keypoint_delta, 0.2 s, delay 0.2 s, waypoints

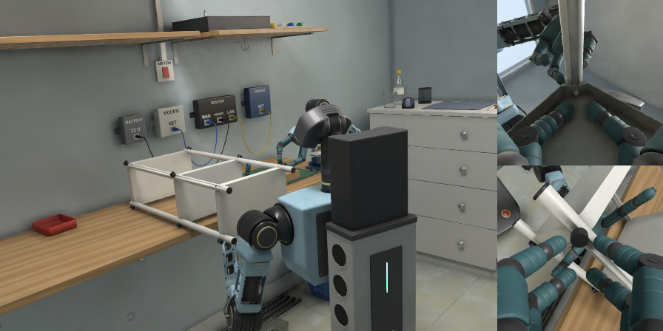R 93 360 1522, -59 72 -36, -80 -58 15, 25, tips 18 -20 131, 19 21 131, -19 14 129, -19 -12 129. L 42 398 1488, 66 -75 12, -59 -60 -53, 112, tips 19 90 116, 19 -92 115, -19 -14 131, -19 13 131. Base. Camera 1346, -2 23 97, 100 8 0

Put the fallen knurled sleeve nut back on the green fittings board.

R507492505502503498494497500t500497500i500503500m500507501r500491501 L493519493449491489468449507t500502498i500500500m500500500r500500501 B500500500
